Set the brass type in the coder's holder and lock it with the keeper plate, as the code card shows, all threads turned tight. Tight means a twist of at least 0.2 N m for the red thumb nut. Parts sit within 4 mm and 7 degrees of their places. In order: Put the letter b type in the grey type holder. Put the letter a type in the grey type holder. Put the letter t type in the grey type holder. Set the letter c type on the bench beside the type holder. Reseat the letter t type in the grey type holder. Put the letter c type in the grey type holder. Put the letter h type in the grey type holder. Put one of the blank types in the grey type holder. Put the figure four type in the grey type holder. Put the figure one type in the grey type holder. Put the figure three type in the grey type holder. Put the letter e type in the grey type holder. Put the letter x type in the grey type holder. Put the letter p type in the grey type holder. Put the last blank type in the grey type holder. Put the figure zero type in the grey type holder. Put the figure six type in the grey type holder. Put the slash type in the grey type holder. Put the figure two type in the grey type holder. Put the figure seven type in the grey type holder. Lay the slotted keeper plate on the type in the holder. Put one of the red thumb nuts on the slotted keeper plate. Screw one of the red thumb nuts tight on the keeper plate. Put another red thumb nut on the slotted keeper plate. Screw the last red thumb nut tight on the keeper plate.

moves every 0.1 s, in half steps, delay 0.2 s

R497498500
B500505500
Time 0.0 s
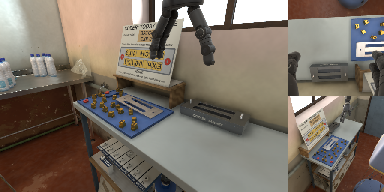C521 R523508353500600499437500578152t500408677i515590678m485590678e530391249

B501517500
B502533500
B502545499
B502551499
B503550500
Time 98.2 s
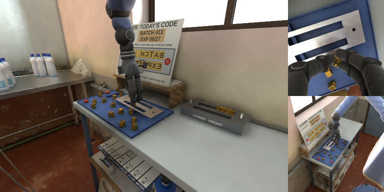C521 R486559396510599494540491409004t500486676i515508676m485516679e517412321

R617498454498520499500i500499500e535548411
R616498453498520499500
R606502456500520497500t500504499i500500499m500493498
R590506464500516497500t500503499i500501500e516538450
R556526477500512497500t500502499i500502501m500494498e522562466
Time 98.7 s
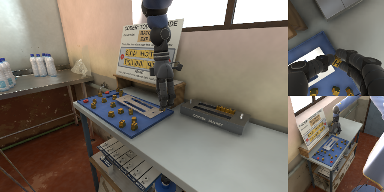C521 R518560383508599492521491403004t500486676i515508676m485516678e524419297

R527544490500508497500t500502499i500503501m500495498
R508544499t500501499
R499530502i500502501
R496514499t500503499i500500501m500494498
R496502499t500507498i500498500m500493498
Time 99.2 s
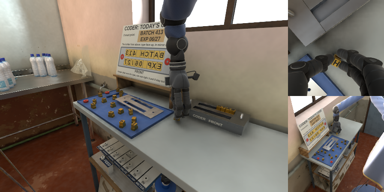C521 R533569378508599491511490401007t500484677i515511677m485516678e528429290

Rt500509497i500496498m500491497
Rt500508497
Rt500504498i500499499m500494498
Rt500501499i500501501m500498499
Rt500499500i500503502m500501500
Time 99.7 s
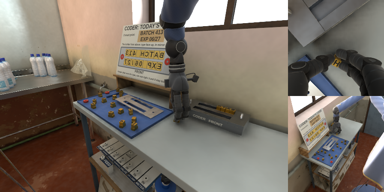C521 R532570378509599491511491401004t500486676i515508676m485516679e529431291

Rt500497500i500504501m500502500
Rt500496500i500505501m500503500
Rt500495500i500506500m500504500
Ri500507500
Ri500506500m500501499
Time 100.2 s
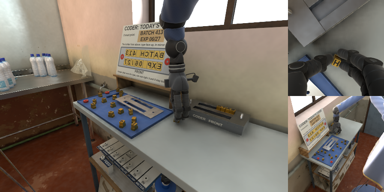C521 R532570378509599492511491401011t500482676i515513677m485519679e529431291

R497494500
R497476500500502500500
R497458500500506500500
R497452500500526500500
R497454500500550500500
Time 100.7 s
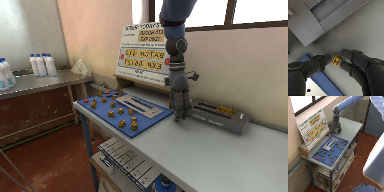C521 R532567378508599491510491401018t500479676i515519678m485520678e529430290

R498458499500568500500e498496499
R497462498499578502500e500498497
R495474494499586502500e503510492
R493492490499590502500e508524486
R494510491500588500500e510536483
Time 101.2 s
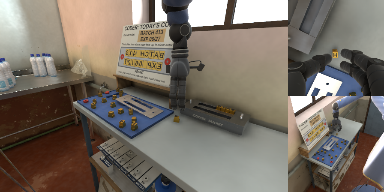C521 R532557377504599489465491407018t500479676i515519678m485520678e528427288

R496520495500586500500e511542485
R497522498500582500500e509542487
R498520499500574500500e509538484
R497516500500554500500e507530487
R497516500500534500500
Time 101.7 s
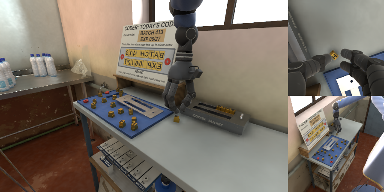C521 R531561376494599490406491467018t500479676i515519678m485520678e530435284

R497508500500518500500
hold
hold
hold
R497510498500496500500
R497520498502494501500
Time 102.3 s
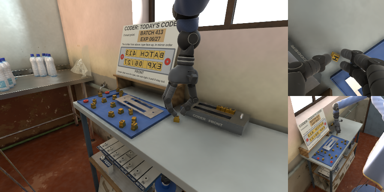C521 R531564376492599491401491489018t500479676i515519678m485520678e531439282

R497524498
R498518499
R497512500
R497508500t500504500i500497500m500496500
Rt500505500i500496500
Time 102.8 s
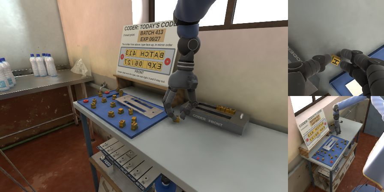C521 R531569375491599492401490486018t500479676i515519678m485520678e531442282

Rm500496500
Rt500503500i500496500m500499500
Rt500502499i500499500m500498499
Rt500505497i500498499m500495498
R497494500t500508496i500497498m500493497
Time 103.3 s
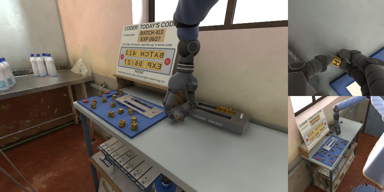C521 R531570375491599492401490486012t500483677i515515678m485518678e532443282

R497474500t500507497
R497450500500504500500t500507498i500497499m500492498
R506438502502522501500t500506498e493466485
R516438505503544502500e491458481
R536446511506560502500m500490497e494474478
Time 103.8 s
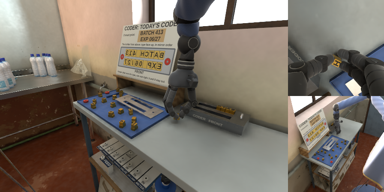C521 R531567375491599492401490487008t500485675i515512676m485518678e531441281

R554458514508570503500e498500472
R566474518509578504500e502520470
R569484518510584503500
R567492519511586498500
R565494520510588497500
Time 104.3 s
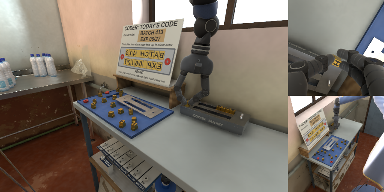C521 R542554379487599503410487541007t500485676i515511676m485518678e530436274

R560496519509588494500e504532478
R554496517509586494500e502522484
R547498517509584491500
R541500515509580491500
R531508512506570492500
